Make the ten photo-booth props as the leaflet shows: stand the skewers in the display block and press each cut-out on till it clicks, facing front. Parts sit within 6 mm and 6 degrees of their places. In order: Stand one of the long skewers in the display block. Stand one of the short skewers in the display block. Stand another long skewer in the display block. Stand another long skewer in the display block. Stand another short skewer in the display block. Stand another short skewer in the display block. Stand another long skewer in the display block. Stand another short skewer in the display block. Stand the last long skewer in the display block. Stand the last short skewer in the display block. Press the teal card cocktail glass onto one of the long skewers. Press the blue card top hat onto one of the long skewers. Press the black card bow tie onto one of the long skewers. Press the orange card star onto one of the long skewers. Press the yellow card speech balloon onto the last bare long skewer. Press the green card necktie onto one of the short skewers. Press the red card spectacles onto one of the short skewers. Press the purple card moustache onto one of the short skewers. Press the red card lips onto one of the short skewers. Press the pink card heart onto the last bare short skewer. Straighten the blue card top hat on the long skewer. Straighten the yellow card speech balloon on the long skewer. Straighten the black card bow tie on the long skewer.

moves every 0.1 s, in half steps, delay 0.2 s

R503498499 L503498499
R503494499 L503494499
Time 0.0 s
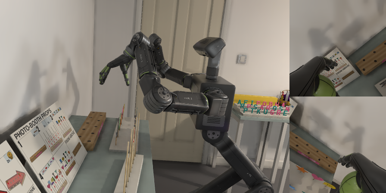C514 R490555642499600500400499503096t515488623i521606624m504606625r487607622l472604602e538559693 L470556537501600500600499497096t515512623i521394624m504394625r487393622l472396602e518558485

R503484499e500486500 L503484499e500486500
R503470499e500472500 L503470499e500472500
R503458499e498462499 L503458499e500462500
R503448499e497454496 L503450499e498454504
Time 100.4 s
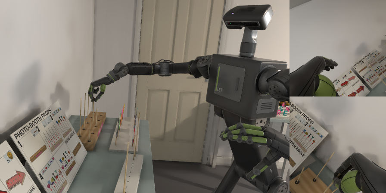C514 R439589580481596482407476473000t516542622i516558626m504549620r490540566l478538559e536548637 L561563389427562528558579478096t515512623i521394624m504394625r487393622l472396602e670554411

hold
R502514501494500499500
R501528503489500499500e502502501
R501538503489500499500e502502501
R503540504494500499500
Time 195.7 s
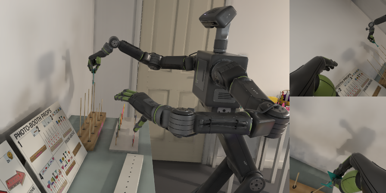C514 R424560643493599492401493510000t515540624i524550626m507553626r490543556l478541551e521542663 L492563454443562554545579458096t515512623i521394624m504394625r487393622l472396602e601554433

R501514503
R502516501
R504516502e504504505
R504514502
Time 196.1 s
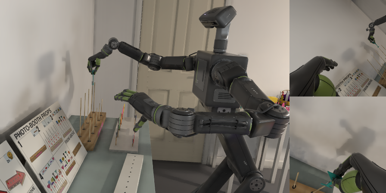C514 R423563643493599492401493510000t515540624i524550626m507553626r490543556l478541551e521543663 L492563454443562554545579458096t515512623i521394624m504394625r487393622l472396602e601554433

R503506504499500502500
hold
hold
R502498501
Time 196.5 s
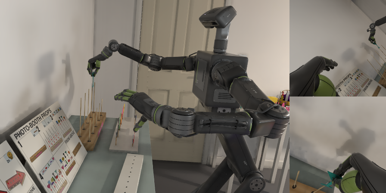C514 R424566643492599492401493510000t515540624i524550626m507553626r490543556l478541551e522544664 L492563454443562554545579458096t515512623i521394624m504394625r487393622l472396602e601554433

hold
hold
hold
R502498501
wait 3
R501500503
R501504503
R503508504
R503510504
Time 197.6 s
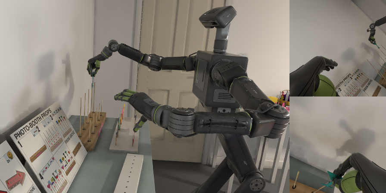C514 R423566643492599492401493510000t515540624i524550626m507553626r490543556l478541551e522544664 L492563454443562554545579458096t515512623i521394624m504394625r487393622l472396602e601554433

R502510505
R500510504
R501508503
R504506502501500498500
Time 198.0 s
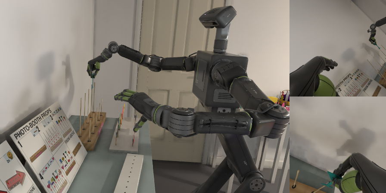C514 R423568643492599492401493510000t515540624i524550626m507553625r490543556l478541551e522545664 L492563454443562554545579458096t515512623i521394624m504394625r487393622l472396602e601554433

R503498504500500500500
R501498503
hold
hold
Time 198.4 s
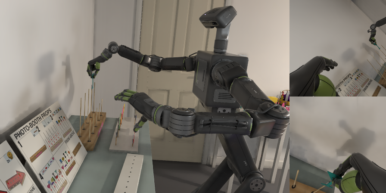C514 R423569643492599492401493510000t515540624i524550626m507553625r490543556l478541551e522545664 L492563453443562554545579458096t515512623i521394624m504394625r487393622l472396602e601554433

hold
hold
R503496504497500494500
R500494504493500492500
R499494502494500494500
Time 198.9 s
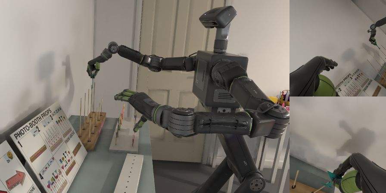C514 R423569643493599492401493510000t515540624i524550626m507553625r490543556l478541551e522545664 L492563454443562554545579458096t515512623i521394624m504394625r487393622l472396602e601554433

R502498501
R504500502
R504502502
hold
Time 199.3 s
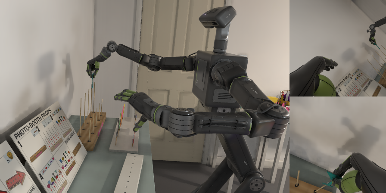C514 R423568643497599489401498510000t515540624i524550626m507553625r490543556l478541551e521543662 L492563454443562554545579458096t515512623i521394624m504394625r487393622l472396602e601554433

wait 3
Rt501507498i499497499m500497499
Rt499500500i500501500m500499500
Rt500498500i500502500m500502500
Rt500496500i500504500m500504500
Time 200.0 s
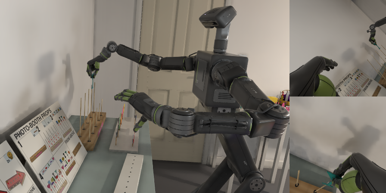C514 R423569643496599489401497510000t515539624i524551626m507553626r490543556l478541551e521544662 L492563454443562554545579458096t515512623i521394624m504394625r487393622l472396602e601554433

Rt500491500i500512500m500511500r500499502l500499501
Rt500491500i500514501m500509500r500496503l501497503
R504498502t500496500i500508500r500498506l501498505
Rm500501500r500499504
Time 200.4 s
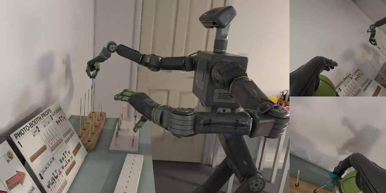C514 R423569644496599489401498510007t515535624i524555626m507557626r490543556l478541551e521544662 L492563454443562554545579458096t515512623i521394624m504394625r487393622l472396602e601554433

Rr500500503l500500503
Rr500500502
R501488503r500500502l500500502
R502472501r500500502
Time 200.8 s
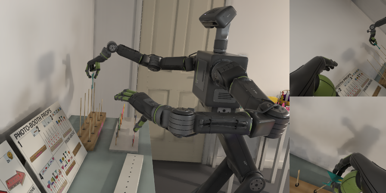C514 R423569643496599489401498510018t515531624i524563626m507563626r490540562l479539556e521544662 L492563454443562554545579458096t515512623i521394624m504394625r487393622l472396602e601554433

R504454500r500500502l501500502
R507440499r500500502
R519448494r500500502
R538474489502498501500l500500501
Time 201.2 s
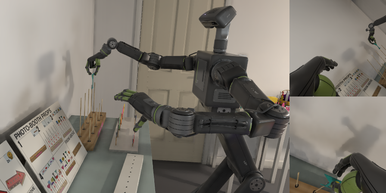C514 R423562644496599489401498510017t515531624i524563626m507563626r490540564l479539559e520541662 L492563454443562554545579458096t515512623i521394624m504394625r487393622l472396602e601554433

R554504484
R568528480503498499500
R577544475503496499500
R580554473502496501500e551534548
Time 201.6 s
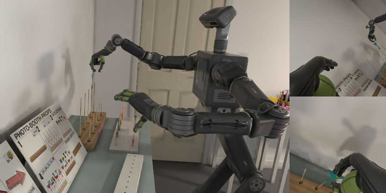C514 R432559640496599490400497509017t515531624i524563626m507563626r490540566l479539560e523541666 L492563453443562554545579458096t515512623i521394624m504394625r487393622l472396602e601554433

R581558471502496501500e552528544
R581560471503496499500e550524538
R580564473503496499500
R579566472503498499500
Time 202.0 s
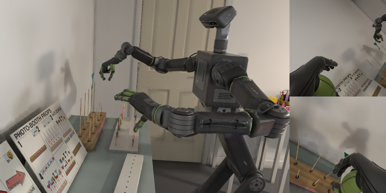C514 R449570634495600493400495506017t515531624i524563626m507563626r490540566l479539560e534549677 L492563454443562554545579458096t515512623i521394624m504394625r487393622l472396602e601554433

R579564472503498499500
R578564474503496499500
R578564474503496499500
R576564473503496499500
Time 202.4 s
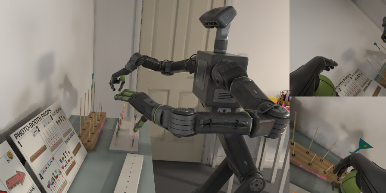C514 R466585628495600495400495504017t515531624i524563626m507563626r490540566l479539560e545553683 L492563454443562554545579458096t515512623i521394624m504394625r487393622l472396602e601554433

R576566473504496500500
R576566473
R571562477502498501500
R566556479502496501500
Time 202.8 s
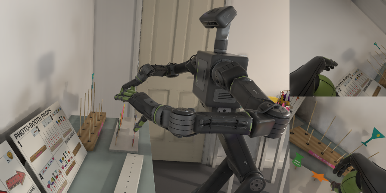C514 R480598622494600498400494502017t515531624i524563626m507563626r490540566l479539560e553557687 L492563454443562554545579458096t515512623i521394624m504394625r487393622l472396602e601554433

R553546481503496499500
R536532488503498499500
R522518493e503504499
R510506499
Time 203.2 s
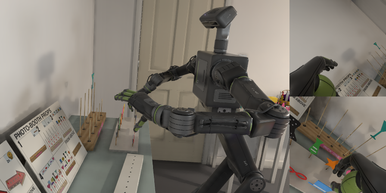C514 R494610617494600499400494500017t515531624i524563626m507563626r490540566l479539560e558562687 L492563454443562554545579458096t515512623i521394624m504394625r487393622l472396602e601554433

hold
hold
hold
R501510503
R500524504
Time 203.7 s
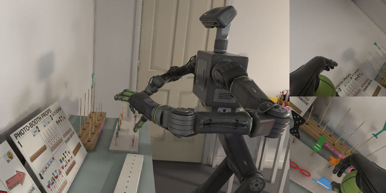C514 R497613616494600500400494499017t515531624i524563626m507563626r490540566l479539560e558562687 L492563454443562554545579458096t515512623i521394624m504394625r487393622l472396602e601554433

R502536505499500502500
R503544504
R501544503
R501540503
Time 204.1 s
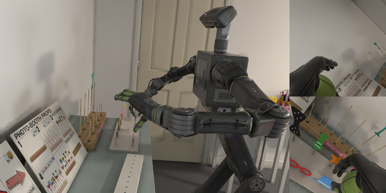C514 R496616617494600500400494499017t515531624i524563626m507563626r490540566l479539560e559564687 L492563454443562554545579458096t515512623i521394624m504394625r487393622l472396602e601554433

R502530501
R502522501
hold
R504502502
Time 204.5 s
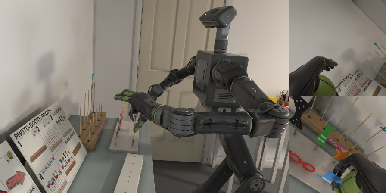C514 R496627617493600500400493499017t515531624i524563626m507563626r490540566l479539560e560568685 L492563454443562554545579458096t515512623i521394624m504394625r487393622l472396602e601554433

hold
hold
Rt500505500i500493500m500494500
hold
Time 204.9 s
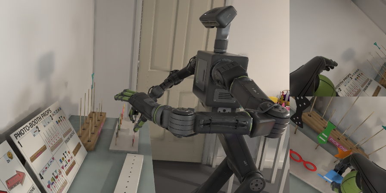C514 R496628617493600499400493499017t515531624i524563626m507563626r490540566l479539560e561568685 L492563454443562554545579458096t515512623i521394624m504394625r487393622l472396602e601554433

Rt500505500i500493500m500494500
Rt500505500i500493500m500494500
Rt500505500i500494500m500494500
Rt500505500m500495500
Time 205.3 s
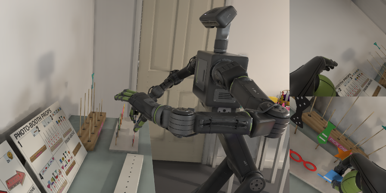C514 R496628617493600500400493499006t515536625i524556626m507557626r490540566l479539560e561568685 L492563454443562554545579458096t515512623i521394624m504394625r487393622l472396602e601554433

Rt500505500i499497499m499499499
Rt500504499i499494498m499496498
Rt501508496i498492497m499494496r500500498l500501498
Rt501512495i497490497m499491496r500500497l501500497
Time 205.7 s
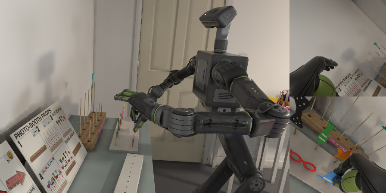C514 R496628617493600500400493499000t515540625i524553626m507554626r490540566l479539560e561568685 L492563454443562554545579458096t515512623i521394624m504394625r487393622l472396602e601554433

Rl501500497
Ri498492497r500500497l501500497
R504496502t502513495r500500497
R504480502i499495498m500493496l500500498
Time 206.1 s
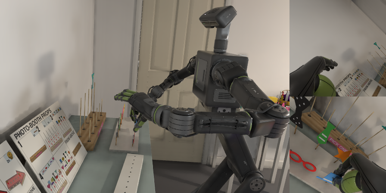C514 R496628617493600500400493499000t514540624i523550626m506553626r490540563l479539557e561568685 L492563454443562554545579458096t515512623i521394624m504394625r487393622l472396602e601554433

R499458502t503513495r500500497l500500498
R491436504
R481420506i499497499m499494497r500501497l500501498e480466507
R464412499
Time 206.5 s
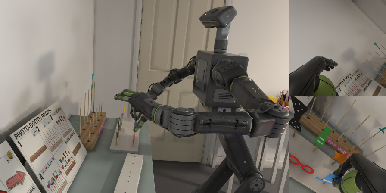C514 R496622617493600499400493499000t514538624i524548625m506552625r490540560l479539554e560567686 L492563454443562554545579458096t515512623i521394624m504394625r487393622l472396602e601554433

R450412491501500498500
R441416479r499501499l500501499
R434420471
R430426465500498500500
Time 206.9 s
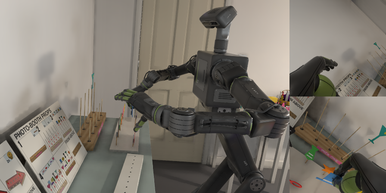C514 R487603616494600500400494499000t514539624i524549625m506552625r490541557l479540552e554561685 L492563454443562554545579458096t515512623i521394624m504394625r487393622l472396602e601554433

R429432459i498496498r500501499l500501499
R428436457500500500500e425484441
R427440454
R426442451500500500500
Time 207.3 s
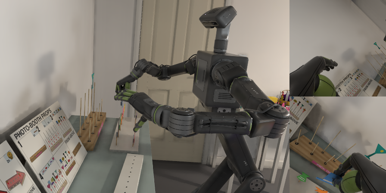C514 R474590609494600500400494498000t514539624i524549625m506552625r490542557l478541552e538561675 L492563454443562554545579458096t515512623i521394624m504394625r487393622l472396602e601554433

R427446450
R425448449
R426450447499500502500
R427452442
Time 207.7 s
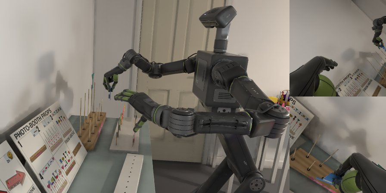C514 R455576596496600500400496498000t514539624i523549625m506552625r490542556l478542551e523556660 L492563453443562554545579458096t515512623i521394624m504394625r487393622l472396602e601554433

R426454440499498502500
R427456438
R431458438499500502500
R439464440
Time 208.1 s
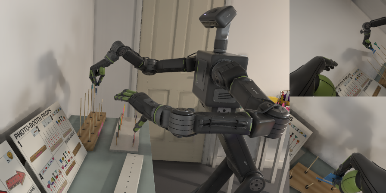C514 R438566582497600500400497497000t514539624i523549625m506552625r490542556l478542551e512548642 L492563453443562554545579458096t515512623i521394624m504394625r487393622l472396602e601554433

R450468441
R471478453
R488488467
R496494486499500502500
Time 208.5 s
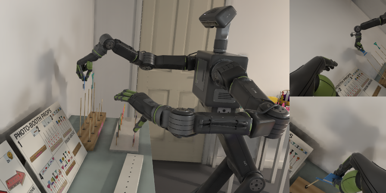C514 R426558568497600500400497497000t514539624i523549625m506552625r490542556l478542551e507537621 L492563453443562554545579458096t515512623i521394624m504394625r487393622l472396602e601554433

hold
R503498504
hold
R504500502
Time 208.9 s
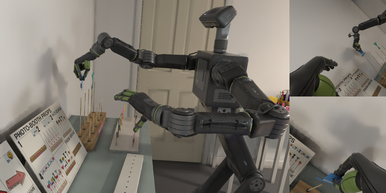C514 R425557565497600499400497497000t514539624i523549625m506552625r490542556l478542551e507534614 L492563454443562554545579458096t515512623i521394624m504394625r487393622l472396602e601554433

R504504502500506500500
R503508504499510502500t502514495i500497499m500495498r500501500
R504514502499514502500
R505518503499516502500e500504496
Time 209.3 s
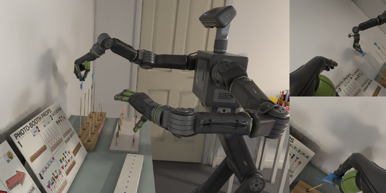C514 R425558565496600499400496500000t514539624i523549625m506552625r490542556l478542551e507535614 L492563453443562554545579458096t515512623i521394624m504394625r487393622l472396602e601554433

R504522502499516502500
R504524502497514501500t502515495
R504526500498508499500
R504522502500504500500
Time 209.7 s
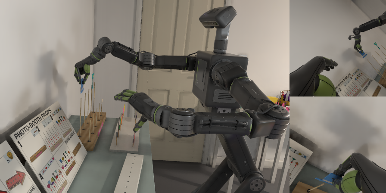C514 R425563565495600499401495511000t514539624i524549625m506552626r490543556l478542551e507536614 L492563454443562554545579458096t515512623i521394624m504394625r487393622l472396602e601554433

R503512504
hold
hold
R504498502501500503500
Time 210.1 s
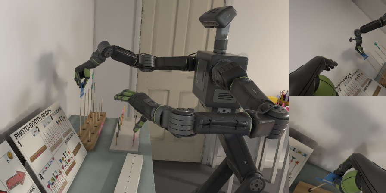C514 R425567565495600499401495514000t514539624i524549625m506553626r490543556l478542551e507539614 L492563454443562554545579458096t515512623i521394624m504394625r487393622l472396602e601554433

R504500502503502504500
R505504503503502504500
R504506500503500504500
R504510502
R504514502
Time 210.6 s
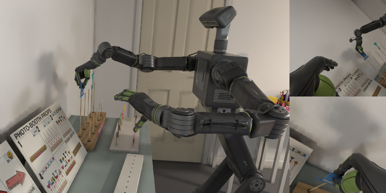C514 R426568565493600500401493515000t514539624i524549625m506553626r490543556l478542551e507540614 L492563454443562554545579458096t515512623i521394624m504394625r487393622l472396602e601554433

R503518504
R503516504
hold
R504500502t503514495m500493497
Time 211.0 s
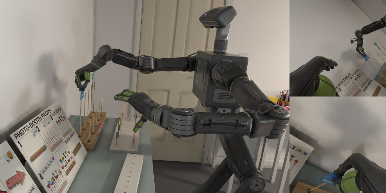C514 R426571565492600501401492515000t514539624i524549625m506553626r490543556l478542551e508542615 L492563453443562554545579458096t515512623i521394624m504394625r487393622l472396602e601554433

hold
hold
R503500504
R503504504500502500500
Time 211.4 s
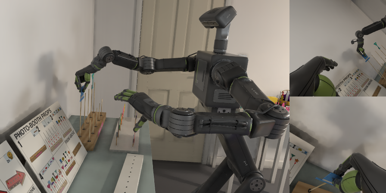C514 R426573565492600501401492515000t515539624i524549625m507552626r490543556l478542551e508543615 L492563454443562554545579458096t515512623i521394624m504394625r487393622l472396602e601554433

R500508504
R501510503
R501510503
R501508503501500503500
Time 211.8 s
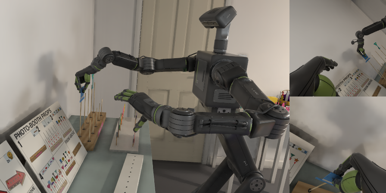C514 R426574565492600501402492516000t515539624i524549625m507552626r490543556l478542551e508543615 L492563454443562554545579458096t515512623i521394624m504394625r487393622l472396602e601554433

R502508505
R502508505
R504498502
hold
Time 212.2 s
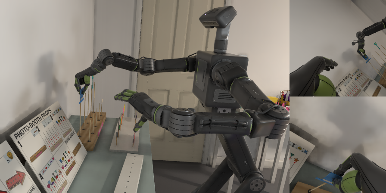C514 R425575565491600502402491516000t515539624i524549625m507552626r490543556l478542551e508544615 L492563453443562554545579458096t515512623i521394624m504394625r487393622l472396602e601554433

hold
hold
hold
R503498504
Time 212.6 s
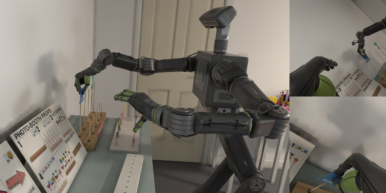C514 R425575565491600502402491516000t515539624i524549625m507552626r490543556l478542551e508544615 L492563453443562554545579458096t515512623i521394624m504394625r487393622l472396602e601554433

R500496504497502496500
R497494505493504492500t503515494m498493496
R497494505490504493500
hold
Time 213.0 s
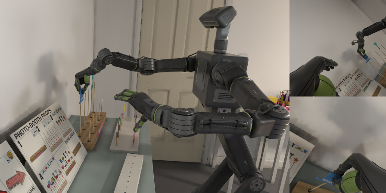C514 R425575565493600501402492516000t515539624i524549625m507552626r490543556l478542551e508544614 L492563454443562554545579458096t515512623i521394624m504394625r487393622l472396602e601554433

hold
R504500502
R504502502m500495497
hold
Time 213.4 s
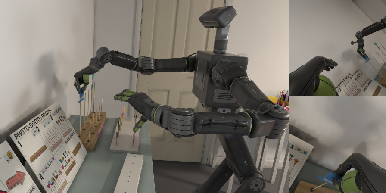C514 R424575565496600497402497518000t515539624i524550626m505552625r490543556l478542551e508543613 L492563454443562554545579458096t515512623i521394624m504394625r487393622l472396602e601554433

hold
hold
Rt502508498i499498500m500497499
Rt500499500i500501500m500499500
